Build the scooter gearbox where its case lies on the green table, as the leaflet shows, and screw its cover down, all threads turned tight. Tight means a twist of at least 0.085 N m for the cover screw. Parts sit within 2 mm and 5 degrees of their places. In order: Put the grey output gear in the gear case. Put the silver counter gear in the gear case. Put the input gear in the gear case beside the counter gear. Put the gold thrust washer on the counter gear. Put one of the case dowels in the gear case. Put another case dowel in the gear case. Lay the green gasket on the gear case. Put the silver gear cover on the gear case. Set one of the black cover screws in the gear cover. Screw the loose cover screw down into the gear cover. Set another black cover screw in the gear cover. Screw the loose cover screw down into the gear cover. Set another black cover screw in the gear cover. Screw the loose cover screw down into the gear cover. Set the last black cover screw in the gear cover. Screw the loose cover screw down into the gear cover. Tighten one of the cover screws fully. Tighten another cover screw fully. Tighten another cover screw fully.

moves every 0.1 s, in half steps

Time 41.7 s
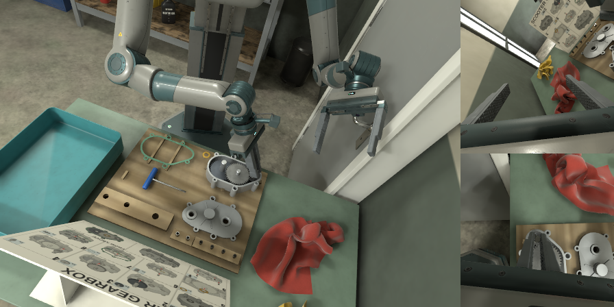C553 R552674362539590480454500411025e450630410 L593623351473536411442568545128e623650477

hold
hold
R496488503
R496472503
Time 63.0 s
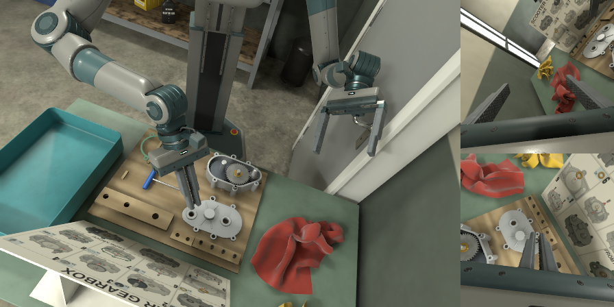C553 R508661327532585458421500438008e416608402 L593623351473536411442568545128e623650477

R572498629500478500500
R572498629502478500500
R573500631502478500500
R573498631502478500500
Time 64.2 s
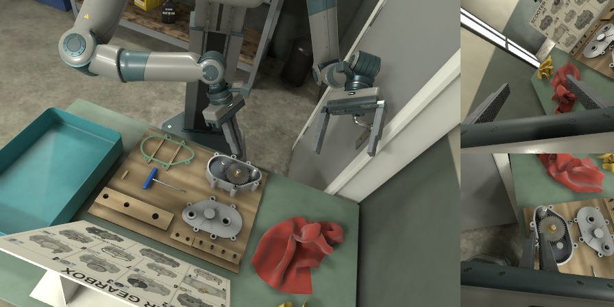C553 R536667376543585470442500418008e424621408 L593623351473536411442568545128e623650477

R499530506
R498514502
hold
hold
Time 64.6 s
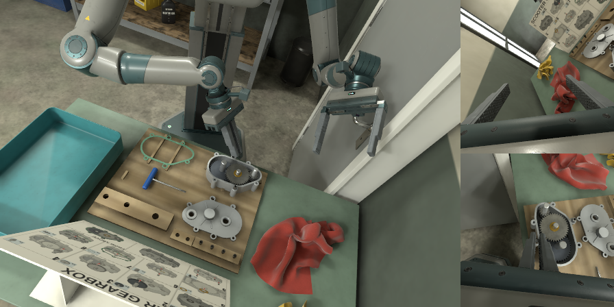C553 R536671376543585470443500418008e424623409 L593623350473536411442568545128e623650477

hold
R498498502
R498500502
R498502502
R498506502
R498508502
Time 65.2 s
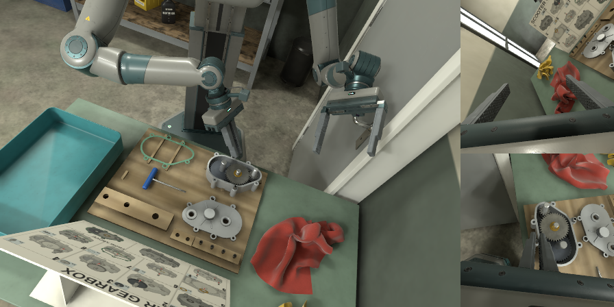C553 R536671376543585470443500418008e424623410 L593623350473536411442568545128e623650477

R498510502
R498510502
R498512500
R500514502
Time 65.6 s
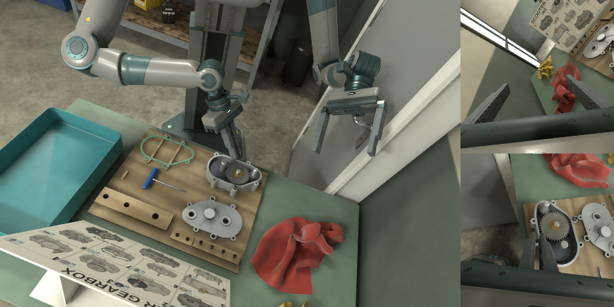C553 R536673376543585470443500418008e424624410 L593623350473536411442568545128e623650477

hold
hold
hold
hold
R498502502500500500521
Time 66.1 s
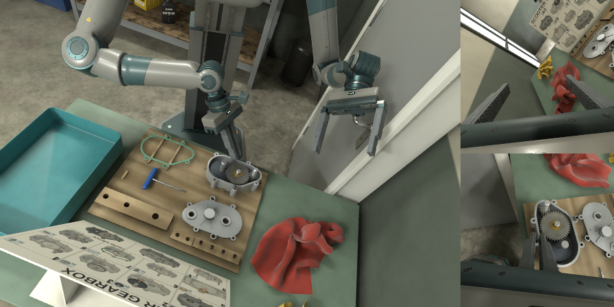C553 R536674376543585470443500418009e424624411 L593623351473536411442568545128e623650477

hold
hold
hold
R498488502
R498472502
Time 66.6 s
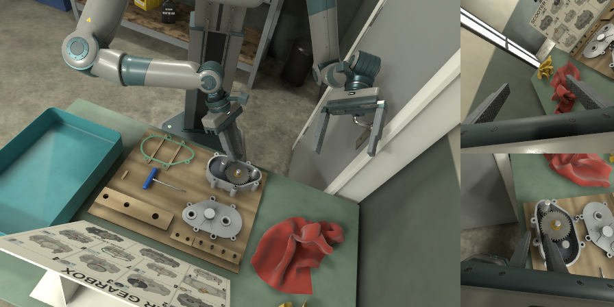C553 R536674376543585470443500418030e424624411 L593623350473536411442568545128e623650477

R492454503
R483442507501498504500
R460446515504494511500e479454471
R428462527510488521500
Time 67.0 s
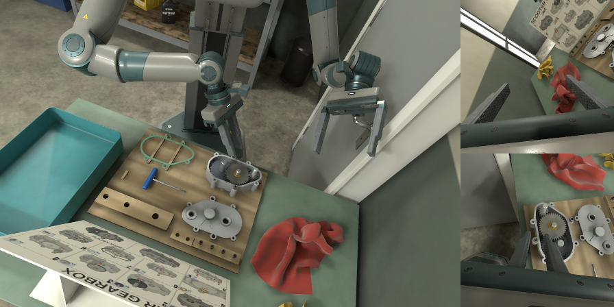C553 R534667377542586471443499418030e422621408 L593623350473536411442568545128e623650477

R395482537513484528500
R374494543516482532500
R366500547519480535500
R362502547519478535500
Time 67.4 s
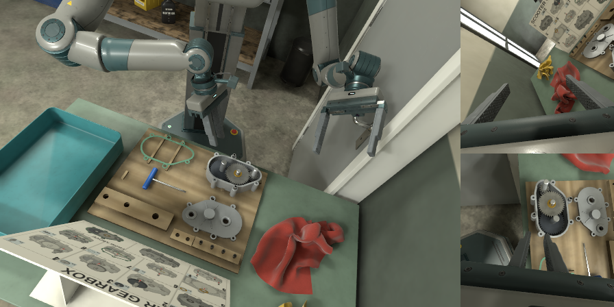C553 R519665382532592479450497413030e413612406 L593623350473536411442568545128e623650477

R363502549519478537500
R362502547519478537500
R368504546519480535500
R378506542518482533500
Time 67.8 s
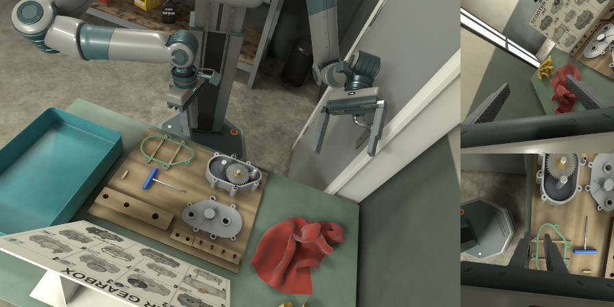C553 R495665390513599492462497407030e403605407 L593623350473536411442568545128e623650477

R401514534515486528500
R431524525510490521500
R460530515
R481528509503496506500
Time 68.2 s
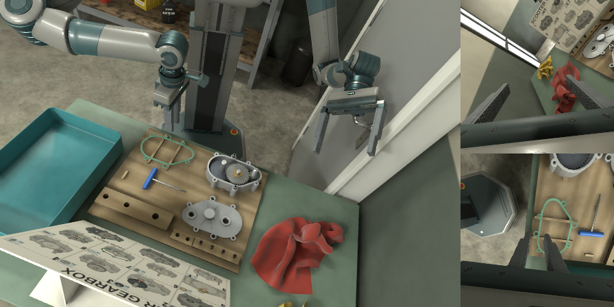C553 R482668394501600499469499405030e398602409 L593623351473536411442568545128e623650477

R493520505
hold
hold
hold
